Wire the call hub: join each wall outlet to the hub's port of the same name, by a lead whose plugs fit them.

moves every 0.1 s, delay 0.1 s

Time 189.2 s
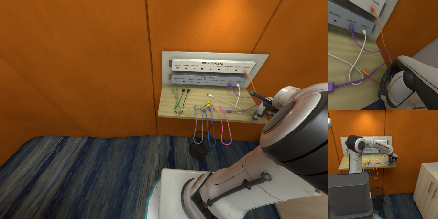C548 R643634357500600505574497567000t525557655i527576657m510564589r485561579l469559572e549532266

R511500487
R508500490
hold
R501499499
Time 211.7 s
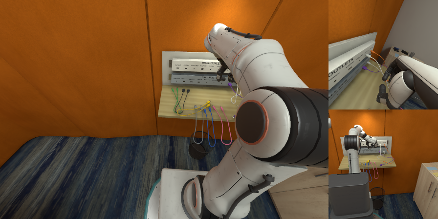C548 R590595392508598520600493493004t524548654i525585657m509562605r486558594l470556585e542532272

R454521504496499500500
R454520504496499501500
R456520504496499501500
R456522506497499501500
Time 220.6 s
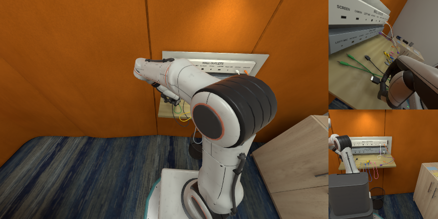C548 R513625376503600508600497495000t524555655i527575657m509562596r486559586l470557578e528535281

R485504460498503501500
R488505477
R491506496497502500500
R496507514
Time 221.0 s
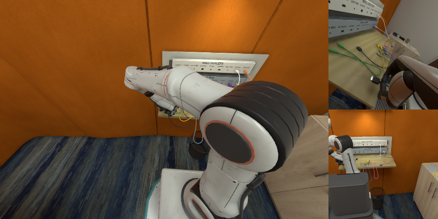C548 R506627362503600508600498493000t524555655i527575657m509562597r486559586l470557578e530533274

R499507526497500501500
R501507528498500501500
R502505524499500500500
R502502514
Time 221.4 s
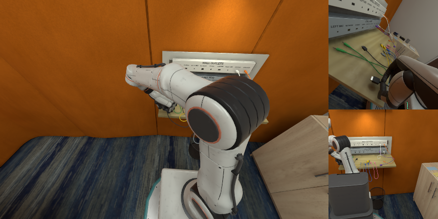C548 R504630368503600504600497491000t524555655i527575657m509562597r486559586l470557578e524536283

R501500504
R500499499501500501500
hold
Rm500500498r500500498l500501499
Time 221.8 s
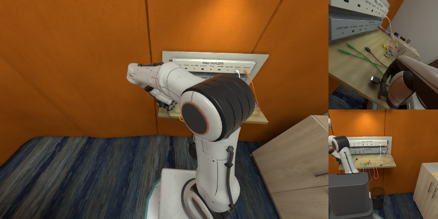C548 R505631373503600503600497491000t524555655i527575657m509562597r486559586l470557578e523537286

R502502499500499500500m500501497r500501497l500501498
R503505498500497500500m500501497r500501497l500501497
R504508498500495500500m500500498
R503508498501495500500m500500498r500501499
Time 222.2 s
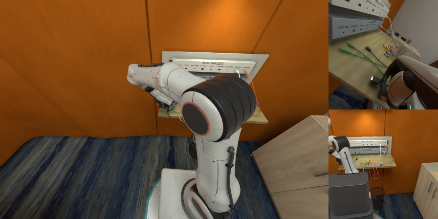C548 R505632373503600503600497493000t524555655i527575657m509563594r486559584l469558576e523537285

R502506498t500503499i500497498m500499500r499500500l501500501
R501501499500499501500t500499499i500503498m500500503r500498504l501498503
R501499499t500494500i499508499m500501507r500499506l500499504
R502499499500500500500t500493500i499509500m500500506r500499504l501497505
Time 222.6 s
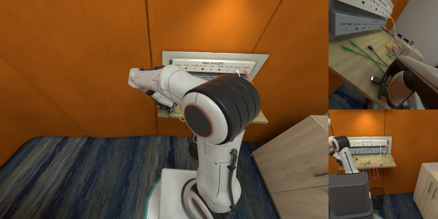C548 R505635373502600504600498498000t524555654i526576657m509562594r486559584l469557576e524536284

Rr500500503l501498504
Rm500500503r500500503l501499504
Rm500500503r500500503
Rm500500503r500500503
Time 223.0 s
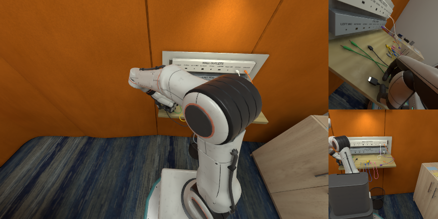C548 R506635373502600503600498498004t524549654i525585657m509563601r486558590l470555582e524536284

Rm500500503l500501501
Rr500499502
R501495499m499500502
R501490499
R501490499
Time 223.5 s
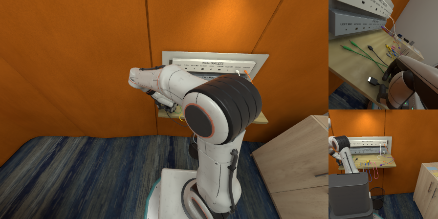C548 R506635373502600503600498498004t524548654i525585657m509562605r486557594l469556584e524536284

R501495500
hold
hold
hold
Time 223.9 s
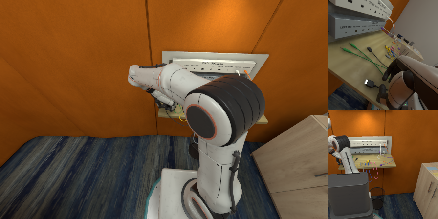C548 R506632373502600503600498498004t524548654i525585657m508562605r486557594l469556584e525536283

R504489504502498500500
R508481510503496500500
R514484521502496501500
R518494531501497502500
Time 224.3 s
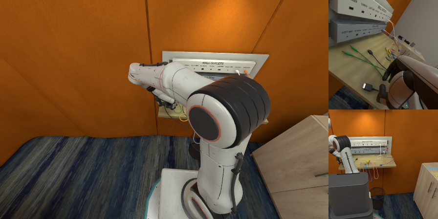C548 R507629375502600505600498500004t524548654i525585657m508562605r486557594l469556584e526535282

R522501538499497503500
R523503540499497503500
R524503542500497503500
R523503541500497503500
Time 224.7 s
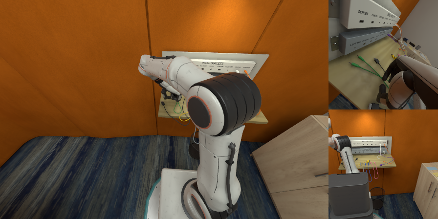C548 R516627391498600504600502506004t524548654i525585657m508562605r486557594l469556584e526538289

R523503539500497503500
R521503537500497503500
R517502530501497502500
R513501521501498501500i501500500
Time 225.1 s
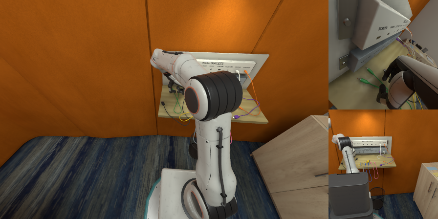C548 R524629406494600502599506510004t524548654i525585657m508562605r486557594l469556584e527543301

R507500510501499501500
R502499503
hold
Ri499500499
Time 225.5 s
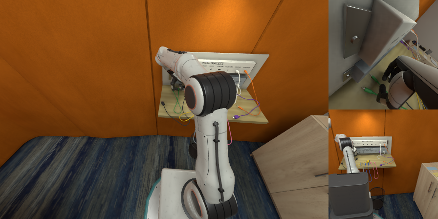C548 R528630414491600502599508512004t524548654i526585657m508562605r486557594l469556584e528545305

R501500499501500500500
R501505503504499500500i499500500
R501510507507497499500
R501511506
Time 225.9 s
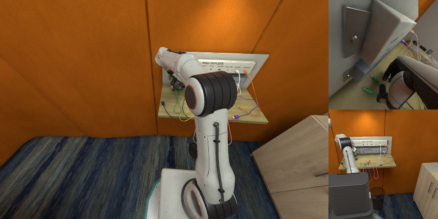C548 R528631416492600505599508513004t524548654i526585656m508562605r486557594l469556584e528545304

R501509503503499500500
R501508501
R501507499
R501504499
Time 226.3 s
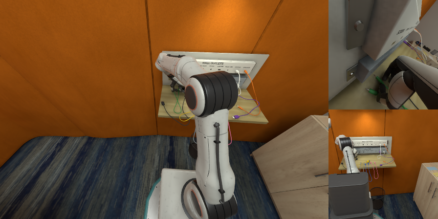C548 R529635418492599510599506516005t524548654i525585657m508562605r486557594l469556584e528545304

hold
R500501499
Rt500505500i501496500
hold
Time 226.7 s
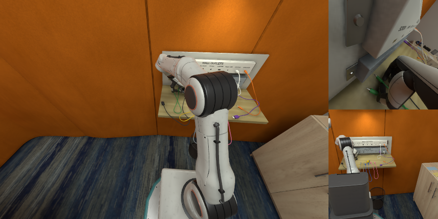C548 R529636418492599510599506516004t524548654i526585656m508562605r486557594l469556584e528545304

Rt500504500i501496500
Rt500503500i500496501
Rt500503500
Rt500503500i500496501
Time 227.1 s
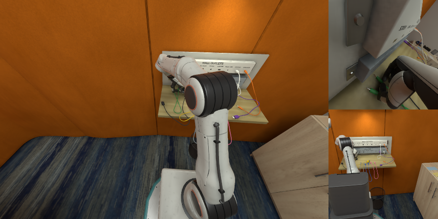C548 R529636418492599510599506516000t524553655i527580656m508562605r486557594l469556584e528545304

Rt500500499i499499499r500500499
Rt501501498i500498498m500500497r500500497l501500498
Rm501500495r500500496l501501496
Rt500504499i500497500r500500496
